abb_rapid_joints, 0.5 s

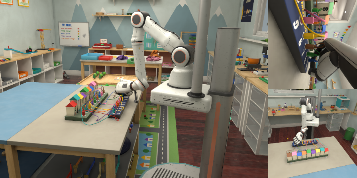R joints 7 50 138 44 -90 -30, 544 -161 803, 35 -74 -58, 93 33 15, 0, tips 22 53 153, 26 80 155, 9 64 89, -14 61 80, -31 59 73. Torso joints 576. Base. Camera -274 1303 1338, 43 -86 -28, -89 -45 2
MoveAbsJ [6.9,50.3,137.9,43.8,-90.2,-30.3], vmax, fine, tool0;
g_MoveTo 0.0;
Set_thumb [21.6,53.2,153.2];
Set_index [26.0,79.9,155.4];
Set_middle [9.3,64.0,89.4];
Set_ring [-14.2,60.6,80.0];
Set_little [-30.9,59.3,72.7];
Set_torso [576.0];
Set_base [0.0,0.0,0.0];

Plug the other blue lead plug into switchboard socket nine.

MoveAbsJ [6.9,53.3,136.3,44.3,-91.7,-29.3], vmax, fine, tool0;
Set_thumb [28.7,81.0,137.4];
Set_index [31.8,53.6,138.9];
Set_middle [9.3,64.0,89.3];
Set_ring [-14.4,60.7,79.8];
Set_little [-30.3,58.6,73.5];
Set_base [-0.1,-0.1,0.0];
